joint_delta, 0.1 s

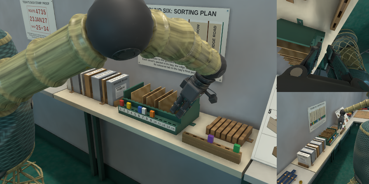R joints 128 40 38 97 -28 -65 -99, 724 -195 120, -27 43 -86, -85 -52 0, 18. Torso joints 510. Base. Camera 294 -976 585, 30 87 -40, 94 -34 -3

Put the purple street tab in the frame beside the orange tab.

R487519497448489454463500 T499 B500500500
